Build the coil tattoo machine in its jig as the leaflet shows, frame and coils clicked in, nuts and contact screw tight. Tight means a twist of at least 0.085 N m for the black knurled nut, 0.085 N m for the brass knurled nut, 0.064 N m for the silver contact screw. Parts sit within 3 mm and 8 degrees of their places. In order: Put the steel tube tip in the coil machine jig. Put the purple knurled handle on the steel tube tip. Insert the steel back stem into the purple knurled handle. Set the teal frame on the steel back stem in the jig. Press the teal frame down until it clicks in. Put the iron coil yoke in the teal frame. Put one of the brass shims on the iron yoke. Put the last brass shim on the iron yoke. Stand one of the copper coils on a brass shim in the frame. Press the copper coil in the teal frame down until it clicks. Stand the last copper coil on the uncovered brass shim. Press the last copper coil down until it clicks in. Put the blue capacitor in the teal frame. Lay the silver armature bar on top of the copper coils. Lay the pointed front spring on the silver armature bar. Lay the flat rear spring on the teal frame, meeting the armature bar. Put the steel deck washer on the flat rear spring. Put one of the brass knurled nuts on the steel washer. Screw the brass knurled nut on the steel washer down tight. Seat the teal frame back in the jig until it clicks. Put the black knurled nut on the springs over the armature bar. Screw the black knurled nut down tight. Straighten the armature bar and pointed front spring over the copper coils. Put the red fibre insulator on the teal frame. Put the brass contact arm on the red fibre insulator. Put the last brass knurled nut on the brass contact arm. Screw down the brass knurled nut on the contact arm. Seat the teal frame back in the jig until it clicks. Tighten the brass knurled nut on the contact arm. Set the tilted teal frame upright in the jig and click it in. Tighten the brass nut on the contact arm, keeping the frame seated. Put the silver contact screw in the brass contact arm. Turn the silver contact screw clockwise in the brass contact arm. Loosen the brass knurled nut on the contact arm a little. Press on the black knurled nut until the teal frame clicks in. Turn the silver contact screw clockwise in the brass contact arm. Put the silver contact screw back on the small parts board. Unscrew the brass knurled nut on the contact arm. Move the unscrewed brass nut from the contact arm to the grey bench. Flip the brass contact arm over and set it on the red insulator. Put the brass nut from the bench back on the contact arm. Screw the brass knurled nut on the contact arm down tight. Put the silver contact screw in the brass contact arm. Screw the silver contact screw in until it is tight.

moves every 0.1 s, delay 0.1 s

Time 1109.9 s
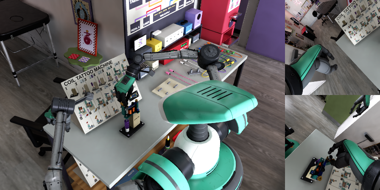C541 R477710484499600496434496425003t502534624i528559626m507545572r490541565l479540557e574658507 L421687423500600499562499421010t515471624i515436626m507456574r490460566l479461559e442675327

Rt507509499i495491498
Rt508506499
Rt507504499i496495498
Rt507503499i496496498
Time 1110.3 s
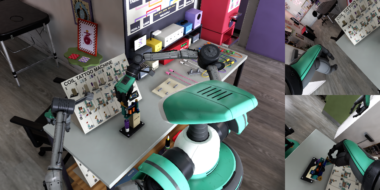C541 R477710484499600496434496425000t505539624i526555626m507545572r490541565l479540557e574658507 L421687422500600499562499421010t515471624i515436626m507456574r490460566l479461559e442675327

Rt507503499
Rt507504499i496496498
Rt508505498i496495498
Rt508506498i496495498
